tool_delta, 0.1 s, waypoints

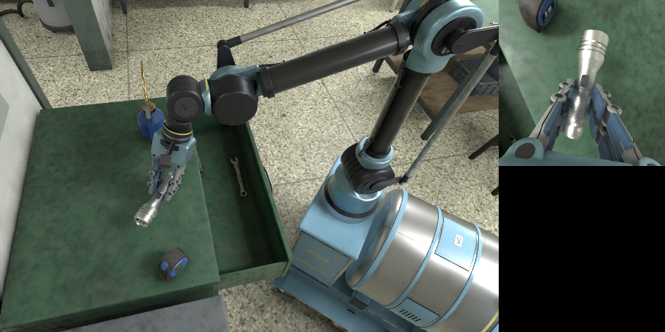R -164 695 435, -25 92 -30, -92 -14 35, 29. Camera 945, 6 80 59, 100 -8 0

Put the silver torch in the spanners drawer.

R457468483503500494471
